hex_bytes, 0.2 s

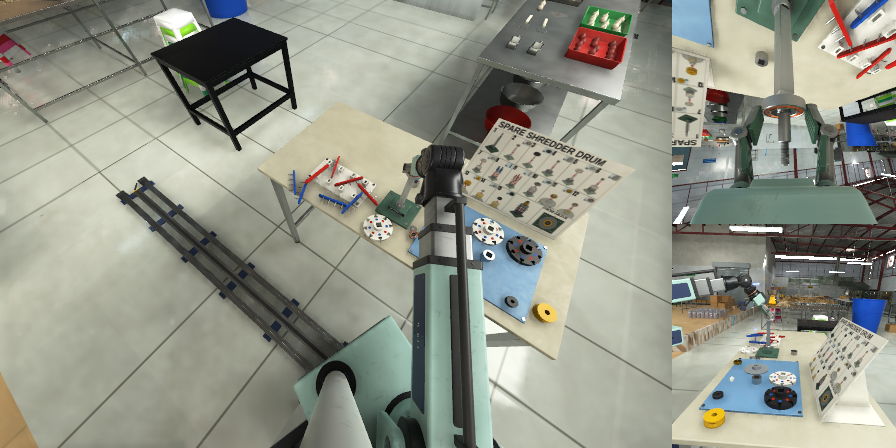R 260 550 512, 9 78 62, -99 1 14, 54. Base. Camera 783, 0 87 49, 100 0 0

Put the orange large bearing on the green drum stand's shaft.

8F5805946800800800896800800800
